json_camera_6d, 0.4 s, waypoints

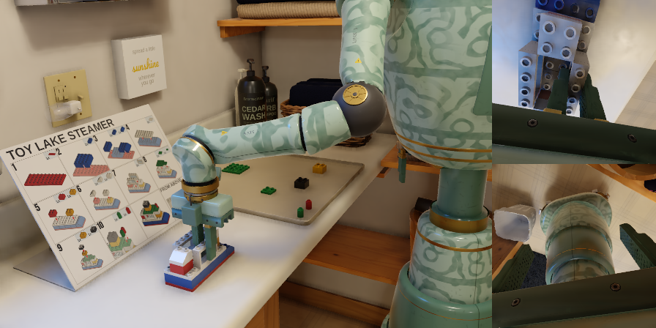R 498 34 1350, 5 94 34, 99 -8 10, 110. L -79 171 935, 4 94 34, 88 13 -46, 14. Base. Camera 522, -5 -94 -34
{"right": {"position": [0.498, 0.034, 1.350], "rotation": [-0.121, -0.328, 0.937, 0.992, -0.083, 0.099], "gripper": 0.110}, "left": {"position": [-0.079, 0.171, 0.935], "rotation": [0.476, -0.315, 0.821, 0.878, 0.127, -0.461], "gripper": 0.014}, "base": [0.000, 0.000, 0.000]}

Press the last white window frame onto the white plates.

{"right": {"position": [0.498, 0.034, 1.351], "rotation": [-0.121, -0.328, 0.937, 0.992, -0.083, 0.099], "gripper": 0.110}, "left": {"position": [-0.078, 0.172, 0.935], "rotation": [0.476, -0.318, 0.820, 0.879, 0.129, -0.460], "gripper": 0.029}, "base": [0.000, 0.000, 0.000]}
